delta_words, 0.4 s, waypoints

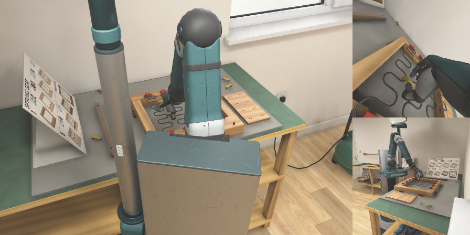R -31 753 1009, 7 99 11, -32 -8 94, 11, tips 17 26 107, 19 61 108, 6 44 70. Base. Camera 830, -1 61 79, 100 1 0

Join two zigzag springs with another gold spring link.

R up 4 tipaway 0 open 1t500502499i499504500m500500504 B500500500
